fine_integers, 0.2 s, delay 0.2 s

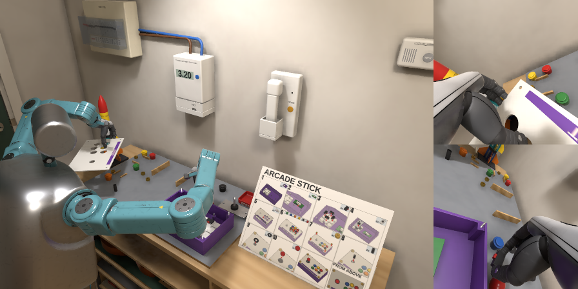R 549 -293 93, 0 0 -100, 57 82 0, 13, tips 15 27 124, 15 65 126, 7 45 62. L 502 210 184, 3 2 -100, -88 -47 -4, 65, tips 15 -7 124, 21 -88 125, 4 -86 126. Base. Camera -236 -981 842, 71 53 -46, 60 -80 -1
54851,-29290,9338,-9305,-29982,-42,1274,1513,2705,12430,1537,6485,12575,667,4474,6231,50204,21032,18360,-26656,16048,-290,6491,1545,-692,12432,2099,-8808,12532,432,-8558,12567,0,0,0

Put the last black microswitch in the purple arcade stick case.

51269,-34079,9630,-13832,-28198,22,0,1599,3931,12149,1699,5297,12263,667,4476,6222,50166,21018,18443,-26694,16068,-232,4998,1762,-3697,12026,2036,-6839,12336,443,-7626,12445,0,-17,0
